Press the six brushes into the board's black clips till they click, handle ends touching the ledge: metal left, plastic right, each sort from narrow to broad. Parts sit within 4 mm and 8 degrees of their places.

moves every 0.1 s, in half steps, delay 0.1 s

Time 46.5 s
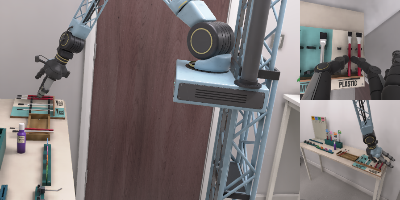C517 R391639707453588507483483597009t500483675i530624658m500515678r470623659e481477693

R521486402497500497500
R524494396
R522498395497498497500
R524500393497498495500
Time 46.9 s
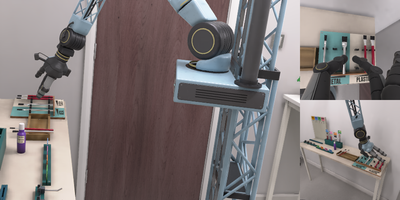C517 R396636686454589506482485597012t500481676i530624657m500517678r470624657e480471681

R524502393497498495500
R522500392495500496500
R524500393495500496500
R524500393495498496500e489490445
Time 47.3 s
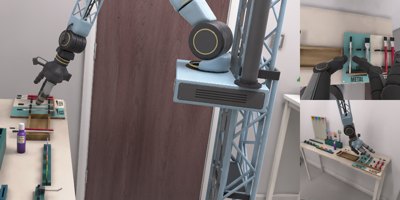C517 R401636663457590503482488598012t500481676i530624657m500517678r470625657e476467667

R524500393495498496500
R525500395495498496500
R524500393495498496500
R524502396495498496500
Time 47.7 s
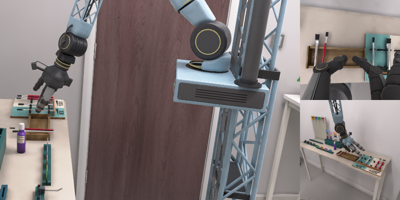C517 R406636642459591500480491598012t500481676i530624657m500517678r470625657e475466657

R522506405495498496500
R517510417
R514518435497500497500
R511522454495500496500
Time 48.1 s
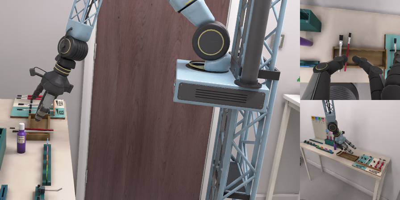C517 R410637621461592497479494598012t500481676i530624657m500517678r470625657e473465644

R507522477
R502516491497498497500
R500508497
hold
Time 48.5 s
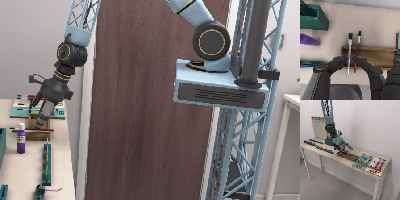C517 R412642615463593495479497598012t500481676i530624657m500517678r470625657e469469642

hold
hold
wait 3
R499514502
R496526502
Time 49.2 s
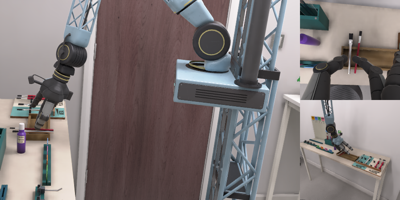C517 R412642614463593495478497598012t500481676i530624657m500517678r470625657e469469642

R496528502502502501500
R498522499
R498514499
R498512499t500501501m500498500
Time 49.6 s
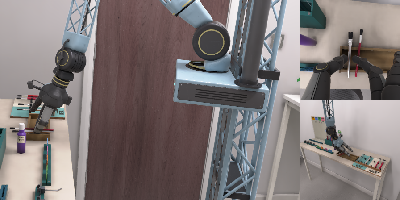C517 R411647615463593496479496598010t500483675i530624657m500517678r470625657e464474644

R498510499t500504501m500495500
Rm500495500
R498504499t500503499i500499500m500492497r500499501
Rt500513493i500494505m500477488r500494505
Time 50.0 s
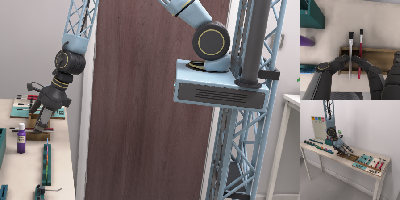C517 R411649615463593495479496598005t500486676i530624657m500515679r470625657e464475644

R500502500t500522487i500493506m500463478r500493506
R500498500t500525486i500492506m500460475r500492506
R500490500t500525486i500492506m500460475r500492506
R500482500i500492506r500492506
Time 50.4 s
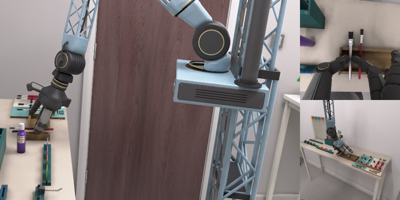C517 R411649614463593495479496598002t500488674i530616664m500513677r470617663e464474644

R500468506i500492505m500460476r500492505
R497456516i500492505r500492505
R490454542i500492505r500492505
R485462569i500492505r500492505
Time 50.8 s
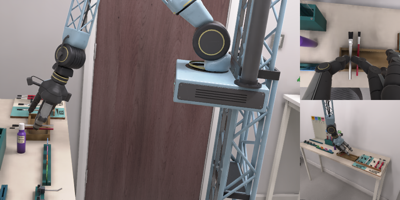C517 R410642616463593495479496598001t500488674i530607669m500513677r470608669e468469642

R479476588502500501500i500492504r500492504
R477488597i500493503r500493503
R477498599503500500500i500495502r500494503
R476500601504500501500
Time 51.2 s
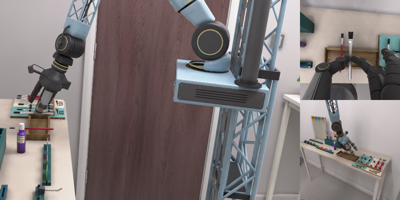C517 R406636636462592496479495598001t500488674i530597675m500513677r470597675e474466654

R479500598504500501500
R477500599
R477500597503500500500
R477502594504500501500
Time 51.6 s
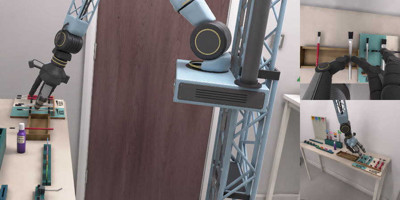C517 R401637658462592498479493598001t500488674i530596676m500513677r470595676e475468665

R480508584
R485514572503500503500
R488520553
R491522535503502500500
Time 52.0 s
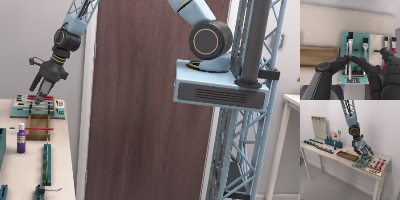C517 R397638674461592500479491597001t500488674i530596676m500513677r470595676e475471673

R496522520
R499516507502500501500
hold
R500502500
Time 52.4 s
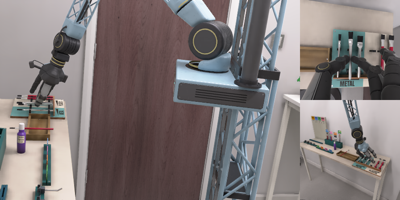C517 R396643679461592501479490597001t500488674i530596676m500513677r470595676e473475677

hold
hold
hold
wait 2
R503508497500502500500t500513494m500478490
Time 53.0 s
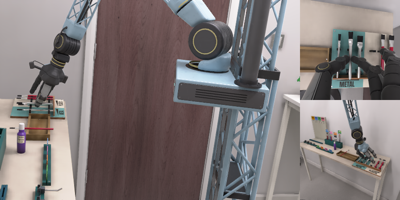C517 R396643679461592502479490597001t500488674i530596676m500513677r470595676e473475677

R505518497500504500500t500499500m500499500
R504520498500504500500m500501500
R504514501500504500500
R504506501t500500499m500500499
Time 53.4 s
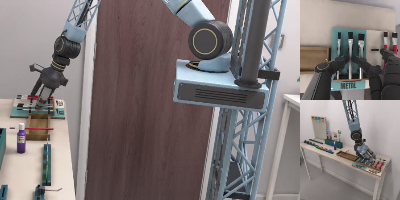C517 R396646679461592502482490598006t500486675i530596676m500515678r470595676e472477678

R504502498t500499499m500500499
Rt500498499m500501499
R503502500498502499500t500498500
R503500500m500501500
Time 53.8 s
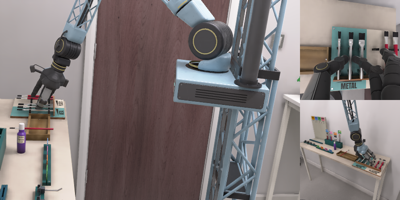C517 R397647679461592503482489598008t500484674i530596676m500516677r470595676e471477678

R503496500t500498502i500529481m500500501r500530480
R503490503t500501502m500497501
R502484507t500502501
R500486506t500504500m500495500
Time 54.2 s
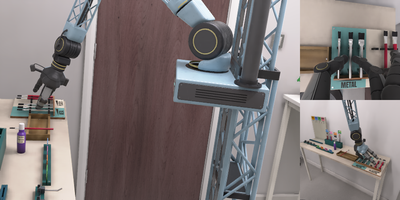C517 R397645679461592503482490598008t500483676i530620660m500515678r470620661e472477677

Rt500505500m500495500
Rt500505500m500495500
Rt500505500m500495500
R500502500t500505498i500499501m500491496r500499501
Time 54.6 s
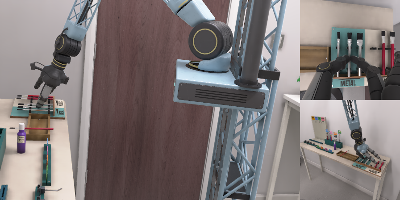C517 R397644680462592503483490598000t500488676i530624657m500510678r470625657e473475677

R500506500t500516492i500495504m500475487r500494505
R500512500t500512495i500493506m500481491r500493506
R500516500t500505498i500492506m500491497r500492506
R500524500t500503499i500492506m500494498r500492506
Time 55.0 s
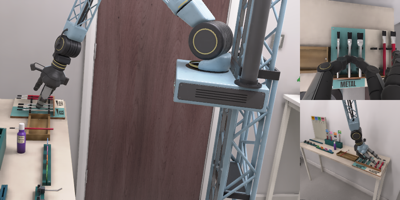C517 R397645679461592503483490598000t500491675i530619661m500507677r470619661e472476677

R500532500i500493505r500492506
R500534500i500496503r500496503
Ri500501500r500501500
Ri500503498r500503498
Ri500503498r500503497
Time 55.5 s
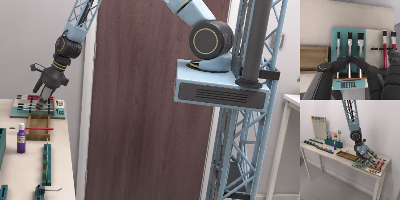C517 R397646679461592503483490598000t500492674i530614665m500508676r470614666e472477678

R502528501i500502498m500493499r500502498
R502512501t500499501i500504497m500497500r500504497
R500494500t500494502i500507495m500504501r500507495
R501476496t500491501i500508493m500508501r500508493
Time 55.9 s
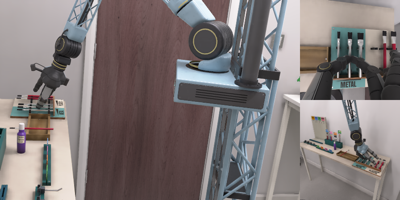C517 R397645679461592503483490598000t500490675i530619662m500509677r470618662e473476677

R503460484t500491501m500508501r500506495
R511462457i500502498
R516474427502500501500i500503497
R522488405t500499500i500503497
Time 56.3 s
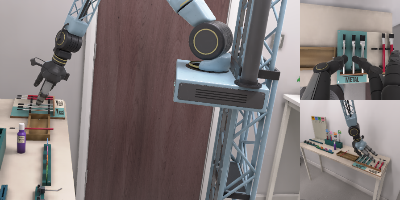C517 R399638670461592503483490598011t500482676i530621661m500516678r470625657e475469669

R522496398502500501500i500505496
R524500396500500503500
R525500398502500504500e494494458
R525500398e492496454
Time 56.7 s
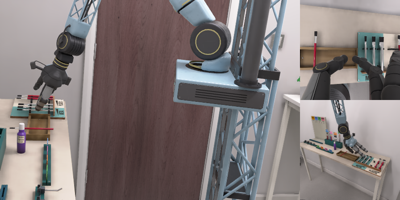C517 R404637648459591504483488598012t500481676i530623659m500516678r470624657e474466657

R524504399500498503500e491498447
R520508409500498503500e488504450
R519512424500500503500e484508460
R514518441500500503500
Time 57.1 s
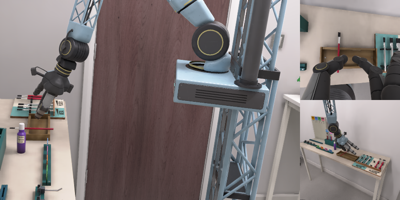C517 R409638628457590504483487598012t500481676i530623658m500516678r470624657e471467646

R510522458500500503500
R506522478500500503500
R504516490
R500508497
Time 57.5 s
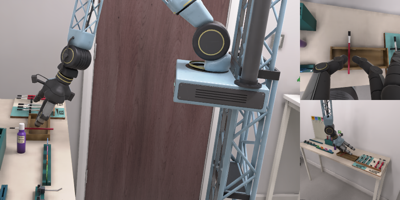C517 R410643622455589505484486598012t500481676i530623658m500516678r470624657e468470644

hold
hold
hold
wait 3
R499504502499498502500
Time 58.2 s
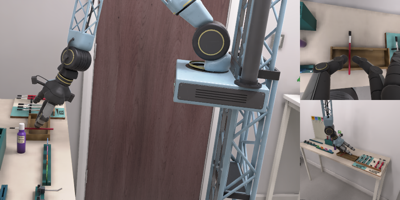C517 R410643622455589505483486598012t500481676i530623658m500516678r470624657e467471644

R498508506499496502500
R498514506500496500500
R497518500502496501500
R497522497
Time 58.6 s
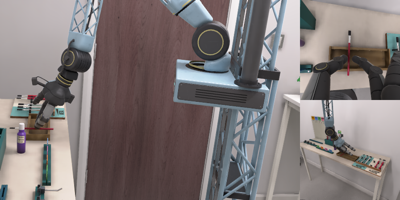C517 R410645623455589503481486597012t500481676i530623658m500516678r470624657e465474647

R498522499
R500516500
R499510502t500501500m500498500
R497504500t500504500m500495500
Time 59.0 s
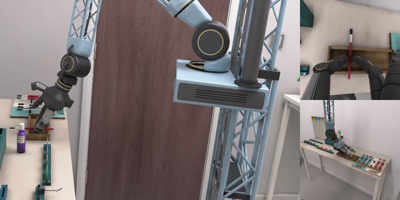C517 R409649623454589504480486597012t500481676i530623658m500516678r470624657e462478648

Rm500495500
Rt500504500m500495500
R500498500t500504500m500498500
R500492500t500509496i500499500m500485493r500497502
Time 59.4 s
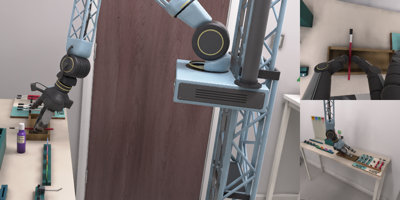C517 R409650622454589503480486597005t500484676i530623658m500512679r470624657e462478648

R499482502t500517492i500496504m500472485r500493506
R498466506t500512494i500492507m500479489r500492506
R496454517t500510495i500492506m500481491r500492506
R490454545i500492506r500492506
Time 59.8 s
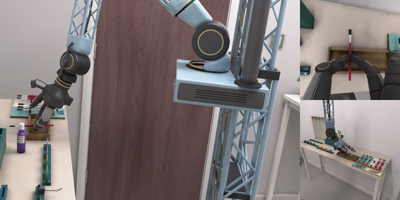C517 R409644623454589503480486597001t500487675i530617664m500511678r470617663e467472647

R484462573i500493505r500492505
R478478592i500494504r500492505
R479490598r500492505
R476498601t500512495m500479490r500492505
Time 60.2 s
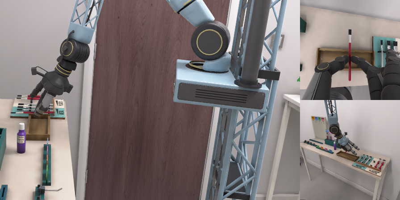C517 R406638637454589504480486597001t500486675i530609670m500511678r470609669e472467654

R476500604i500497502r500492505
R478500602500498500500r500491504
R478500602
R478500602r500496502
